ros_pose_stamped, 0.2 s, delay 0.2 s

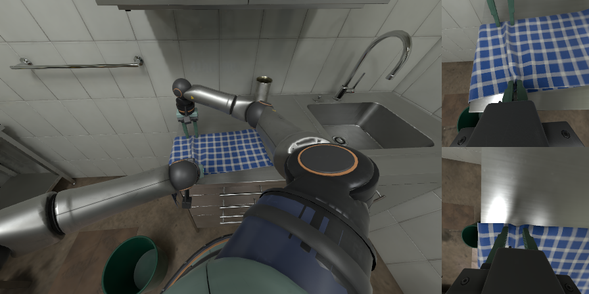R 526 -340 924, 1 -1 -100, -67 -75 0, 32. L 370 -220 927, 43 -40 -81, -68 -74 0, 6. Head -48 48. Camera 91 -58 1399, 45 -50 -74, -74 -67 0
right_pose: {position: {x: 0.5261, y: -0.3400, z: 0.9241}, orientation: {x: 0.934, y: -0.356, z: 0.004, w: 0.003}}
right_gripper: {position: 0.0317}
left_pose: {position: {x: 0.3703, y: -0.2205, z: 0.9272}, orientation: {x: 0.887, y: -0.344, z: 0.286, w: 0.114}}
left_gripper: {position: 0.0064}
head: {pan: -0.839, tilt: 0.839}

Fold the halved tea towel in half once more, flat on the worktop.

right_pose: {position: {x: 0.5206, y: -0.3469, z: 0.9201}, orientation: {x: 0.934, y: -0.356, z: 0.002, w: 0.005}}
right_gripper: {position: 0.0139}
left_pose: {position: {x: 0.3710, y: -0.2200, z: 0.9223}, orientation: {x: 0.888, y: -0.345, z: 0.283, w: 0.111}}
left_gripper: {position: 0.0041}
